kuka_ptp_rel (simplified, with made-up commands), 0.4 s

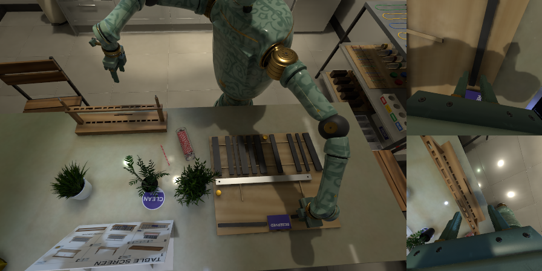R joints 119 19 -112 61 139 -103 -68, 627 -177 320, 10 -7 -99, -67 -74 -1, 60. L joints 96 86 -140 51 144 -62 122, 249 748 41, -2 1 -100, 46 89 0, 27. Torso joints 306. Base. Camera 702 600 1013, -28 -39 -88, -83 55 2

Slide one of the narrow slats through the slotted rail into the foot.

R: PTP_REL {A1 -0.03, A2 -0.04, A3 0.00, A4 -0.07, A5 0.00, A6 -0.01, A7 -0.02}
L: PTP_REL {A1 -13.82, A2 -2.32, A3 9.82, A4 -3.04, A5 4.13, A6 1.92, A7 -3.17}
